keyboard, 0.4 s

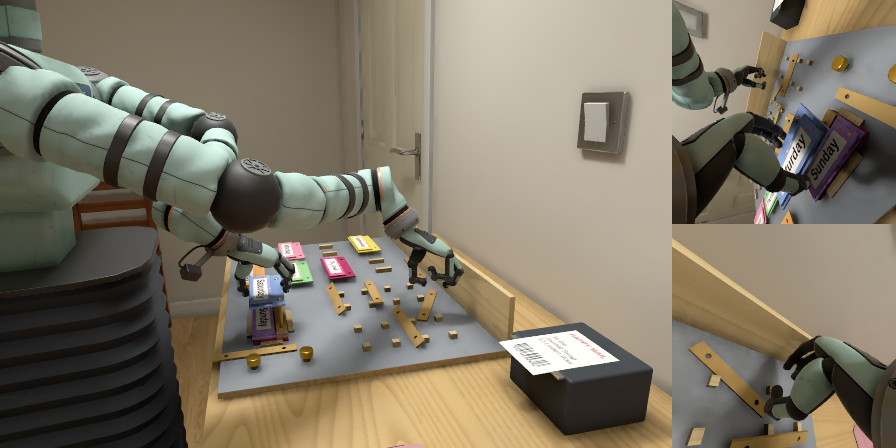R 160 328 739, 1 100 -6, 94 -3 -34, 15, tips 14 20 91, 14 59 92, 5 37 62. L -135 308 722, -4 90 43, -99 4 -16, 54, tips 14 -6 104, 18 -73 105, 3 -71 105. Base. Camera 392, -1 27 96, 100 4 0

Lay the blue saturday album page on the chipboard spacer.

L> f27 x15
